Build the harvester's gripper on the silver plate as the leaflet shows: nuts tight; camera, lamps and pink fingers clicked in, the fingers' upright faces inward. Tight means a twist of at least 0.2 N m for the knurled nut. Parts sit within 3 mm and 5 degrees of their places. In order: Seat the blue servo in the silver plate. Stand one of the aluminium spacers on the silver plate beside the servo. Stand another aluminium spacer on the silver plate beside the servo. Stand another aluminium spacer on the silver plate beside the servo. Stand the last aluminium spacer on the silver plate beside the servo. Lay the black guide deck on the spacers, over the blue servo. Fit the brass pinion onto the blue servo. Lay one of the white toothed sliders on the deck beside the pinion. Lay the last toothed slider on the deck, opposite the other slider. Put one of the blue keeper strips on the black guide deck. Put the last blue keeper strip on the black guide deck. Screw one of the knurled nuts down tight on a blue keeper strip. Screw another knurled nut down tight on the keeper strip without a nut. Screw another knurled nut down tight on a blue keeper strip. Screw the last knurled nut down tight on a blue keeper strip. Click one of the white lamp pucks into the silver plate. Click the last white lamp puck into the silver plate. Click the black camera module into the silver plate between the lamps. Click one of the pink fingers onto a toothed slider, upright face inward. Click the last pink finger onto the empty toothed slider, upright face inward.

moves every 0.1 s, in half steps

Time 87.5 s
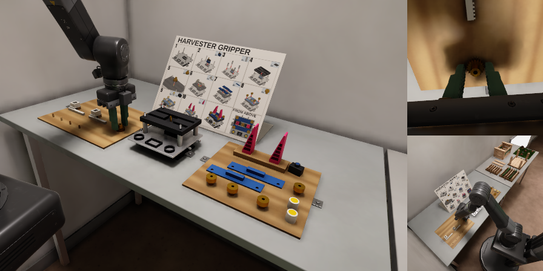C529 R443599435500600500551500586030e418459397

R501498498500500500470
hold
hold
hold
hold
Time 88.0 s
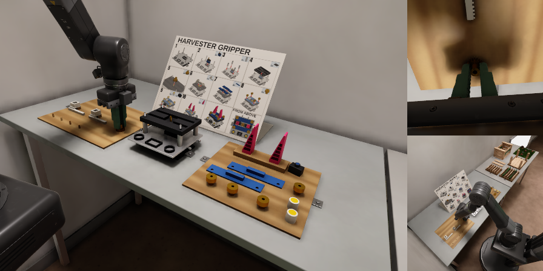C529 R443599435500600500551500586013e418459397

hold
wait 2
R501480498
R503458497
R511436493500498500500
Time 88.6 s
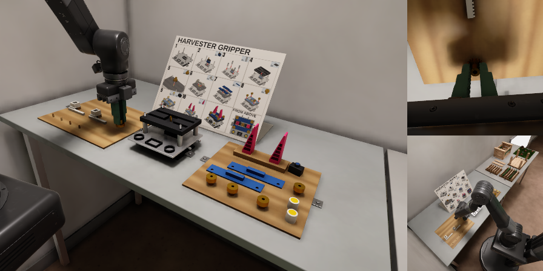C529 R443593434500600500551500586013e417457394

R524424491500494500500
R545420484500492500500
R563424477500492500500
R579438474500492500500
